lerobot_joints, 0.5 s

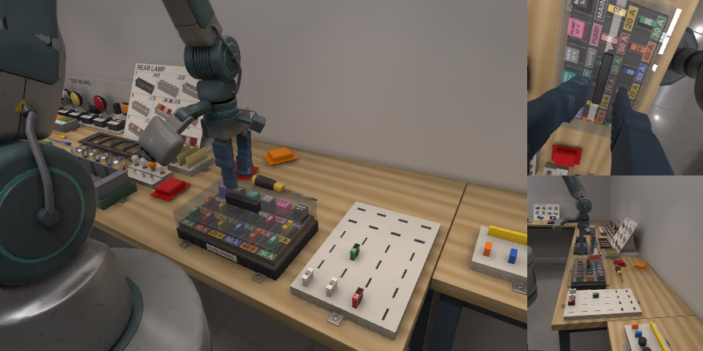R joints 11 23 130 1 27 -80, 424 -74 138, 0 1 -100, -93 37 0, 32. Torso joints 287. Base. Camera -175 -318 504, 84 24 -49, 23 -97 -9
{"j1.pos": 10.8, "j2.pos": 22.5, "j3.pos": 130.3, "j4.pos": 0.6, "j5.pos": 27.1, "j6.pos": -79.6, "grip.pos": 36, "t1.pos": 287.4, "forward.pos": 0.0, "left.pos": 0.0, "turn_left.pos": 0.0}

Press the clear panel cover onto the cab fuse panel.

{"j1.pos": 10.3, "j2.pos": 18.1, "j3.pos": 131.8, "j4.pos": 0.6, "j5.pos": 30.3, "j6.pos": -79.1, "grip.pos": 36, "t1.pos": 287.4, "forward.pos": 0.0, "left.pos": 0.0, "turn_left.pos": 0.0}
